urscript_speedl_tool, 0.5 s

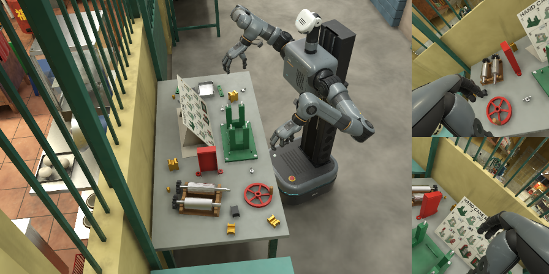R 53 1139 1537, -2 100 -6, -96 -3 -29, 76, tips 17 0 124, 28 92 125, 6 93 125, -17 93 121. L 237 1248 1103, 0 100 0, 92 0 38, 76, tips 17 0 124, 28 -92 125, 6 -93 125, -13 -40 67. Base. Camera 1547, -7 73 68, 100 9 0

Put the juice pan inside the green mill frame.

speedl(in_tool([-0.095, 0.009, 0.047, -0.11, 0.23, 0.62]), a=5) # right
rq_move(161) # right
set_thumb([0.000, 0.032, 0.000]) # right
set_index([-0.004, -0.037, 0.000]) # right
set_middle([0.000, -0.039, 0.000]) # right
set_ring([0.003, -0.038, 0.000]) # right
speedl(in_tool([-0.150, -0.098, 0.142, 0.00, 0.00, 0.00]), a=5) # left
rq_move(122) # left
set_thumb([0.000, -0.027, -0.001]) # left
set_index([-0.002, 0.019, -0.001]) # left
set_middle([0.000, 0.021, -0.001]) # left
set_ring([0.000, 0.000, -0.003]) # left
set_base([0.000, 0.000, 0.000])
